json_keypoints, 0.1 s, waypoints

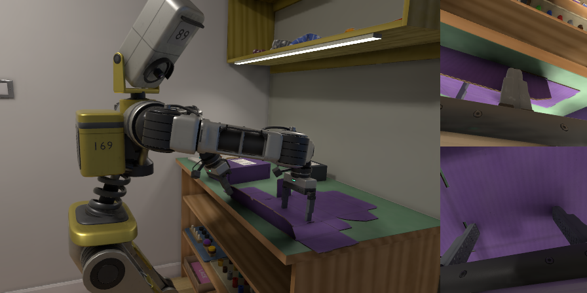R 522 -148 15, -7 0 -100, 1 100 0, 110. L 362 28 51, 48 -10 -87, 1 99 -11, 0. Base. Camera -158 -912 400, 45 88 -17, 89 -45 2
{"right": {"points": [530.1, -147.9, 135.1, 521.6, -212.7, 15.3, 522.8, -82.9, 15.4]}, "left": {"points": [304.0, 40.2, 154.9, 362.1, 37.8, 49.5, 361.8, 17.9, 51.7]}, "base": [0.0, 0.0, 0.000]}

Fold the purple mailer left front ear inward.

{"right": {"points": [529.3, -149.0, 123.9, 519.1, -214.5, 4.5, 519.1, -84.5, 4.0]}, "left": {"points": [304.7, 72.5, 140.3, 360.7, 69.4, 33.8, 360.4, 49.5, 36.1]}, "base": [0.0, -0.1, 0.001]}
